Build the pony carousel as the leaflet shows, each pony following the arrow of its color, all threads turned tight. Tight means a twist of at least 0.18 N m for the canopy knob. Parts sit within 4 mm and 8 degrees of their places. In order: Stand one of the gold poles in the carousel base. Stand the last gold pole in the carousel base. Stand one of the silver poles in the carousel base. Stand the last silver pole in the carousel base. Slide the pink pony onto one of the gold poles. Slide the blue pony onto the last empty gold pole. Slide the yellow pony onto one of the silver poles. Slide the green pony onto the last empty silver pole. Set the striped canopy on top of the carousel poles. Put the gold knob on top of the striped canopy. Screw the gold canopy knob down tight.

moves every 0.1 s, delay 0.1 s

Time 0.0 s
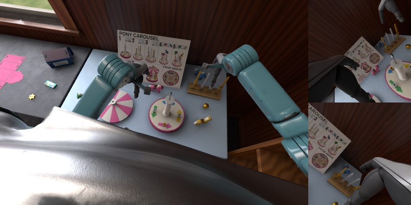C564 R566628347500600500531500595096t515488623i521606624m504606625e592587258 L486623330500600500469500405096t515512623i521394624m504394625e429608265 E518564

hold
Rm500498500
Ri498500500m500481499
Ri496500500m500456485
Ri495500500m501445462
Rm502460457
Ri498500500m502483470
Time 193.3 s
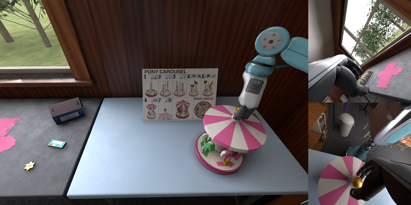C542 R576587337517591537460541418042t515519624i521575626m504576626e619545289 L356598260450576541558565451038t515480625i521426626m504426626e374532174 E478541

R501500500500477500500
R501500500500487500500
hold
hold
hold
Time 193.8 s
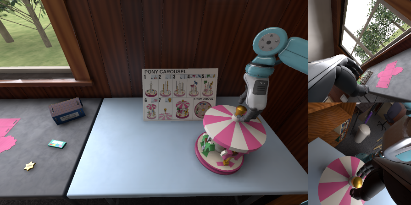C542 R576587337506591541486541410042t515519624i521575626m504576626e618546290 L356598260450576541558565451038t515480625i521426626m504426626e374532174 E478541

R500501500499501500500t500505501i500495500m500494500
hold
R500501500500502500500t500505500i500494500m500494500
Rt500506500i500494500m500494500
R500500500500503500500t500506500i500497500m500494500
R499500500500504500500t500502499m500498499
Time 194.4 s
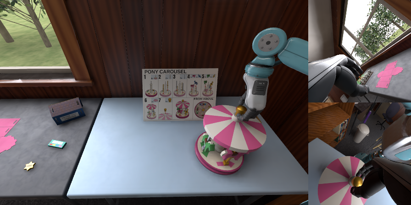C542 R576588337507591540484541410030t515524625i521570626m504569626e618546290 L356598260450576541558565451038t515480625i521426626m504426626e374532174 E478541

R499500500500509500500t501508498i500495498m500497498
R499500500500515500500t502513496i500491497m500496497
R498500501500524500500t502515496i500490497m500495498
R497499501500534500500t501512497i499492498m501496499
R497499501500545500500t501509498i499494499
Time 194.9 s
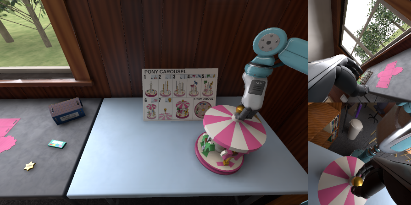C542 R576588337516591537465541416027t515526624i522568625m504568625e618546290 L356598259450576541558565451038t515480625i521426626m504426626e374532174 E478541

R497499502500552500500
R497499502500556500500
R497499503500557500500t501510498
R498499504500557500500t501509498
R499500504500557500500t501511497i499492498
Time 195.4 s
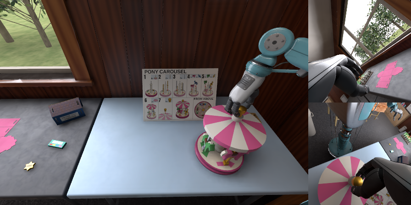C542 R576588337540591510412541476028t515526624i521568625m504568625e620544287 L356598260450576541558565451038t515480625i521426626m504426626e374532174 E478541

R500500504501557499500t502512497
R501499504501557499500t501511497
R501499504500557500500t501512497i500492498
R502499504500557501500t501514497i500491498m500495498
R503499503500557500500
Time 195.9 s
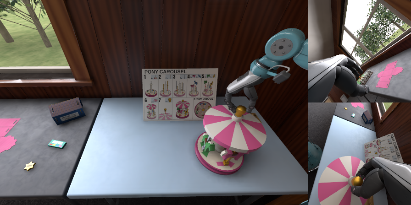C542 R576588338530591471434542563028t515526624i521568625m504568625e623541282 L356598260450576541558565451038t515480625i521426626m504426626e374532174 E478541

R503499502501557499500
R503499502501558499500
R504499501500558500500
R504500500500557500500
R504500499500557500500
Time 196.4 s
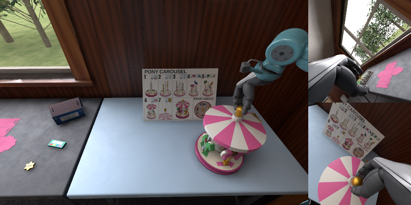C542 R576588338491591460520541589027t515526624i522568625m504568625e624539280 L356598260450576541558565451038t515480625i521426626m504426626e374532174 E478541

R504499499500557500500t502512497i499492498m500496499
R503499498500557499500t503514497i499491498m500495499
R503499497500557499500
R502500497500556499500
R501500497500550500500t502511497i499492498m500496498
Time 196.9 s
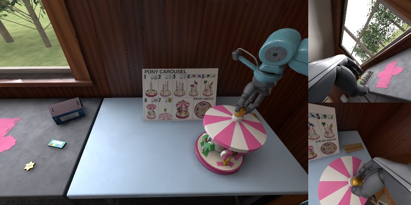C542 R576588338461591486586541530027t515526624i521568625m504568626e622542283 L356598259450576541558565451038t515480625i521426626m504426626e374532174 E478541

R501499497500542500500t502513496m500496498
R500500498500529500500t502512497
R500499499500518499500t502510498i500494498m500497499
R500499499500509500500t502509498
hold
